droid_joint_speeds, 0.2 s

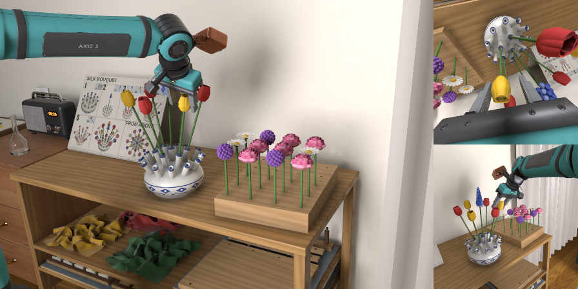R joints -49 -14 111 31 65 -36, 323 461 282, -14 55 -82, -95 16 27, 56. Base. Camera 740 -611 570, -28 90 -34, 96 28 -6

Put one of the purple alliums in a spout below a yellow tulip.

[0.01, 0.00, -0.02, 0.00, 0.02, 0.00, 0.49, 0.000, 0.000, 0.00]
